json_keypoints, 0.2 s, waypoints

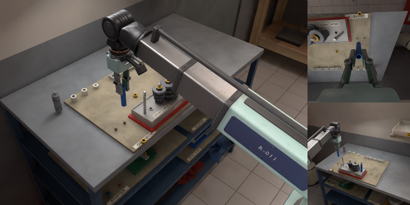R 727 32 200, 0 0 -100, -2 100 0, 17. Base. Camera 125 540 826, 50 -55 -66, -73 -68 1
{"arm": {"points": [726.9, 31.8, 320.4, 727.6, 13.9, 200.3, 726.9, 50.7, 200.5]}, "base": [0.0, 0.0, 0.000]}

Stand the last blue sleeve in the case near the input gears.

{"arm": {"points": [703.8, -16.7, 360.4, 704.5, -30.8, 240.3, 703.9, -1.9, 240.4]}, "base": [-0.6, 0.0, 0.000]}
